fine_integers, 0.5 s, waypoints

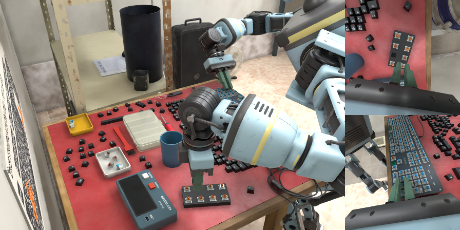R 402 51 789, -58 45 -68, 57 82 5, 10. L 281 603 815, 1 0 -100, -55 83 0, 10. Base. Camera 70 1089 1346, 41 -73 -54, -88 -48 -2
40170,5111,78850,-6806,-22503,-3623,1037,28052,60338,81524,-9010,30020,35,1009,0,0,0

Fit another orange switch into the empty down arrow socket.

40149,5026,77863,-6877,-22637,-3482,978,27389,60426,80815,-8965,30136,43,1009,-18,-15,1
